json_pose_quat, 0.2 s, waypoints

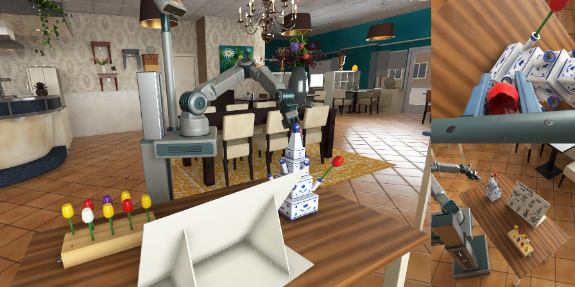R 520 -241 238, 17 -58 -80, -31 -80 51, 28. Base. Camera 184 -1215 487, -2 97 -24, 100 1 -4
{"arm": {"position": [0.520, -0.241, 0.238], "rotation": [0.289, 0.940, -0.125, 0.128], "gripper": 0.028}, "base": [0.000, 0.000, 0.000]}

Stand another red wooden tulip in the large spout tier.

{"arm": {"position": [0.514, -0.245, 0.229], "gripper": 0.021}}
